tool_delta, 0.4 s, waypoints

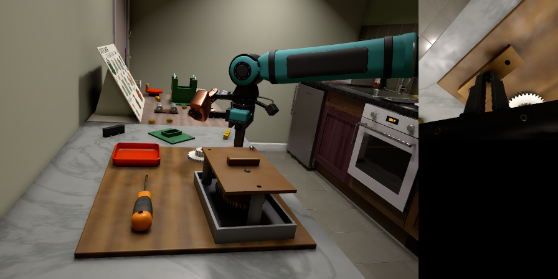R 111 290 803, 0 100 0, -33 0 -94, 10. Camera 334, 3 32 95, 100 -9 0

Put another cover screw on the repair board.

R500500504500500500490
